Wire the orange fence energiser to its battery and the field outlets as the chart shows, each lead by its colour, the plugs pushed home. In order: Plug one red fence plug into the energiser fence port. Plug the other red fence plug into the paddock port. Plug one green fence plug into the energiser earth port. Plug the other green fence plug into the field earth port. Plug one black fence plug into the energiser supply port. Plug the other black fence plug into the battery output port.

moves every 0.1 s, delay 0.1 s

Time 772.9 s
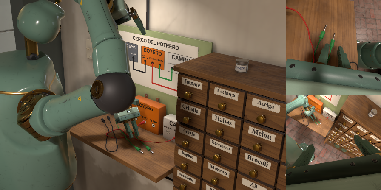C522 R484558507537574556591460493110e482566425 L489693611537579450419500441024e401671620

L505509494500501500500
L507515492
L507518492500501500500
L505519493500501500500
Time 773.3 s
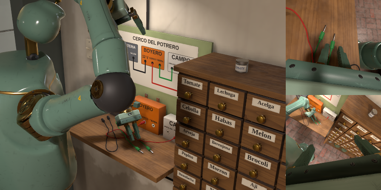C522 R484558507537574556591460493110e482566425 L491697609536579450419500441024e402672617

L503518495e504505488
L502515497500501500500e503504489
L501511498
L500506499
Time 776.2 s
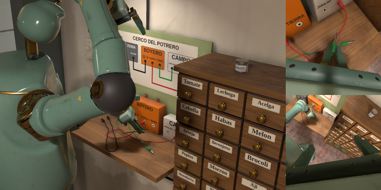C522 R484558507537574556591460493110e482566425 L496690621562579501502500400012e399679599

L503501511500480500500
L504502512500480500500
L504503512501480500500
L504504511501480500500
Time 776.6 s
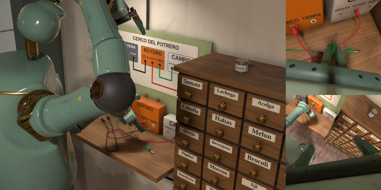C522 R484558507537574556591460493110e482566425 L498691626559579518530500405012e403679592

L503505509501480500500
L503506509501480500500
L504507509501480500500
L504507509500481500500
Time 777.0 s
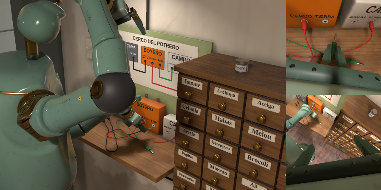C522 R484558507537574556591460493110e482566425 L499694630551579535557500418012e408679586

L503506507500484500500
L502505504501487500500
L501503502501493500500
L500500500500498500500
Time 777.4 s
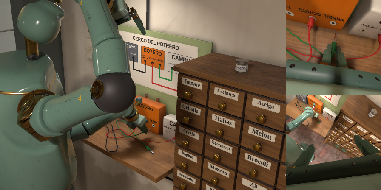C522 R484558507537574556591460493110e482566425 L500696632542578546573500432012e413677581

hold
hold
L500500505
L501500510
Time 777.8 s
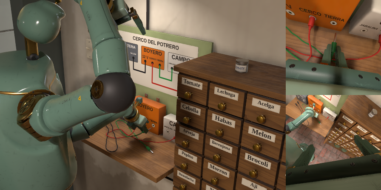C522 R484558507537574556591460493110e482566425 L500696633542579546574500432012e413677581

L502500512
L502499511
L502499509
L504499507
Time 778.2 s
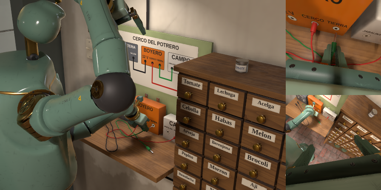C522 R484558507537574556591460493110e482566425 L501696638542579546574500432012e415677584

L505500506
L504500505
L504500505
L504499505
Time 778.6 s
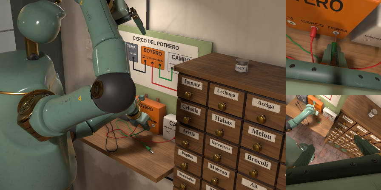C522 R484558507537574556591460493110e482566425 L503696640542579545574500432012e416676586

L503499503
hold
hold
hold
L503500503
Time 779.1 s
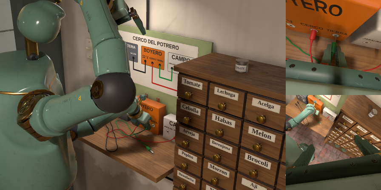C522 R484558507537574556591460493110e482566425 L504696641542579546574500432012e418676587

L506500506
L507499507
L507499508500500500500
L507499507
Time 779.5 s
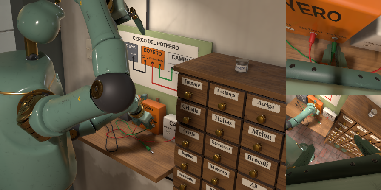C522 R484558507537574556591460493110e482566425 L506696643541579545574500432012e419675588

L508499509
L510500510
L509500509
L506500506
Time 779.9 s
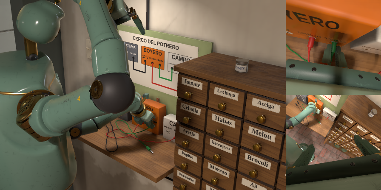C522 R484558506537574556591460493110e482566425 L508696645541579545574501432012e422674590

hold
hold
hold
L503499503e497500505
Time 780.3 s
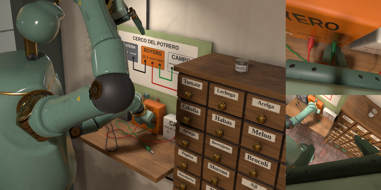C522 R484558506537574556591459493110e482566425 L508696645540580545574501432012e422673591

L501499501
L500499500
L499499499
hold
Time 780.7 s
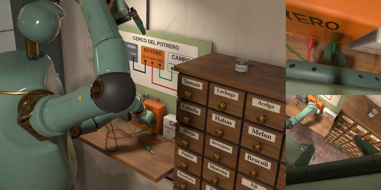C522 R484558507537574556591460493110e482566425 L508696645541579545574500432012e421674591

hold
L499499499500500500512
hold
hold
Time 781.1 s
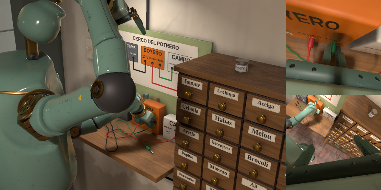C522 R484558507537574556591460493110e482566425 L508696645541579546574500432024e421674591

hold
hold
L498496498
L495491495500501500500
L494488492500505500500
